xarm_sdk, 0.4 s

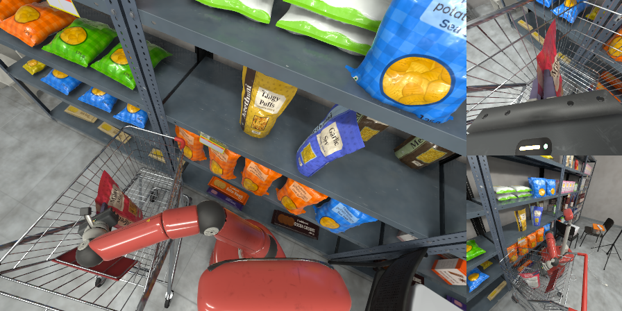R 387 548 733, 80 3 -59, 17 -97 18, 2. Camera 43 245 1594, 42 -24 -87, -33 -94 10
arm.set_servo_cartesian([387.2, 548.2, 733.5, 162.7, -51.6, 23.8])
arm.set_gripper_position(14)

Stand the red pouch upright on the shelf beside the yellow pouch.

arm.set_servo_cartesian([396.8, 531.0, 795.4, 166.5, -55.2, 16.2])
arm.set_gripper_position(0)
